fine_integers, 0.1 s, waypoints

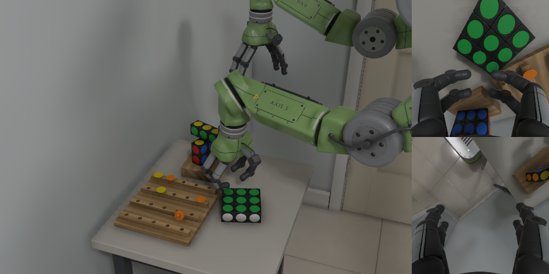R 460 -260 967, 0 0 -100, 65 76 0, 126, tips 18 -74 147, 18 74 147, -18 74 147, -18 -74 147. L 443 42 822, 8 -13 -99, 61 79 -5, 31, tips 18 24 132, 18 -23 131, -18 -22 130, -18 23 131. Base. Camera 156 949 1518, 31 -80 -52, -94 -35 -2
45993,-26013,96662,10961,29422,15,12610,1842,-7384,14667,1842,7367,14672,-1842,7367,14672,-1842,-7365,14673,44335,4198,82172,9686,28624,-1429,3062,1848,2371,13160,1842,-2291,13064,-1842,-2237,13028,-1842,2288,13074,0,0,0

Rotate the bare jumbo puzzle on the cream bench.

46019,-25966,96652,10962,29426,12,12610,1842,-7381,14668,1842,7362,14674,-1843,7362,14674,-1842,-7362,14674,44357,4234,82611,9687,28601,-1315,3736,1848,2871,13060,1842,-2891,13064,-1842,-2837,13028,-1842,2888,13074,-10,-15,4
